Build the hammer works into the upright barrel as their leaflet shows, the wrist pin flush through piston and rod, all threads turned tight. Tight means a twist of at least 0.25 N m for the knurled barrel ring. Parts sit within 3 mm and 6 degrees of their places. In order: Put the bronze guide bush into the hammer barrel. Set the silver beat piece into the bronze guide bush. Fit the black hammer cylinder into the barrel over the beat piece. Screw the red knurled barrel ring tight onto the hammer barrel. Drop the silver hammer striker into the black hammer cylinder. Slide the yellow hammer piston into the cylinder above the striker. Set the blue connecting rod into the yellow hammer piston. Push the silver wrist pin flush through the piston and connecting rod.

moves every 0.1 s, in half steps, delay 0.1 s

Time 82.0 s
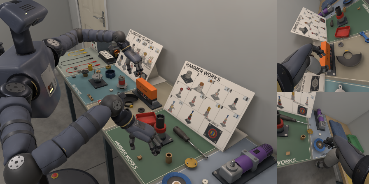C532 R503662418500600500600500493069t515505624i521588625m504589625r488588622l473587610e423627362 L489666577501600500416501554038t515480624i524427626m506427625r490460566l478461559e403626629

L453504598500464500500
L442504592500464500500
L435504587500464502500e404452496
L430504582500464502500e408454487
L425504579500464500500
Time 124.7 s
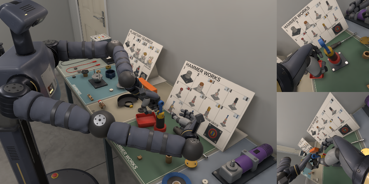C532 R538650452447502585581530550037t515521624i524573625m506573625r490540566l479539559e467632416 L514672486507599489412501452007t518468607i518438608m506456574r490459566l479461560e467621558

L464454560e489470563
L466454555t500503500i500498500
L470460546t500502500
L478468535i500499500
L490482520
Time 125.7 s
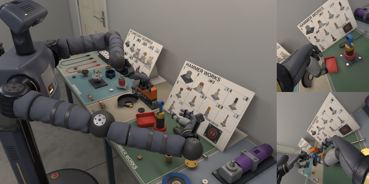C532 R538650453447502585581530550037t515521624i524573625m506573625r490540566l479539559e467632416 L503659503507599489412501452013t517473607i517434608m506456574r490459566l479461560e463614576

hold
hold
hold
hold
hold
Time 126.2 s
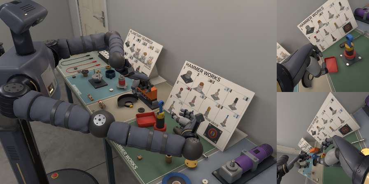C532 R538650453447502585581530550037t515521624i524573625m506573625r490540566l479539559e467632416 L503659503507599489412501452013t517473607i517434608m506456574r490459566l479461560e463614576

hold
hold
hold
hold
hold
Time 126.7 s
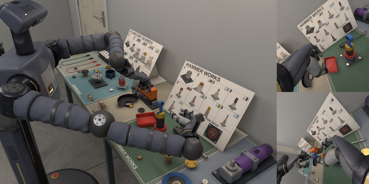C532 R538650453447502585581530550037t515521624i524573625m506573625r490540566l479539559e467632416 L503659503507599489412501452013t517473607i517434608m506456574r490459566l479461560e463614576

done
